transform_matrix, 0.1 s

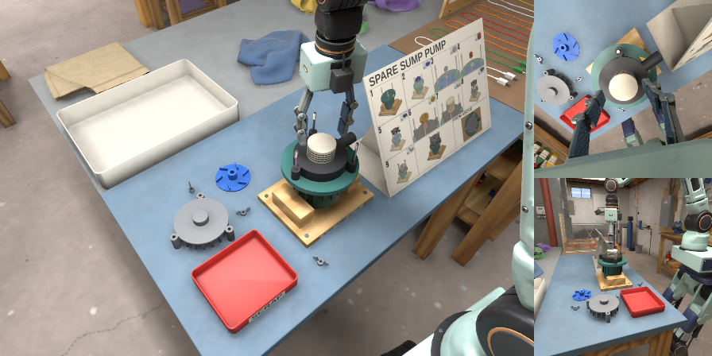R 489 -62 225, 1 1 -100, -22 -97 -1, 75. Base. Camera 65 292 724, 57 -30 -76, -50 -87 -3
matrix: 0.974 -0.225 0.009 0.489 -0.225 -0.974 0.008 -0.062 0.007 -0.009 -1.000 0.225; gripper: 0.075
base: 0.000 0.000 0.000

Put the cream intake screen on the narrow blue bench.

matrix: 0.974 -0.225 0.010 0.489 -0.225 -0.974 0.003 -0.063 0.009 -0.005 -1.000 0.203
